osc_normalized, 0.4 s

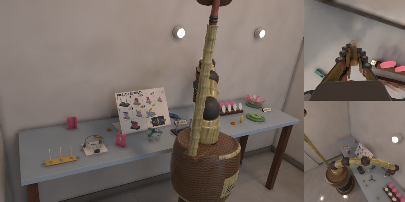R 532 -636 111, -1 0 -100, 1 -100 0, 13. Base. Camera -644 1179 938, 64 -67 -38, -70 -71 7

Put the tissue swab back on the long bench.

[0.010, -0.021, -0.168, 0.000, 0.000, 0.000, 1.00, 0.000, 0.000, 0.000]
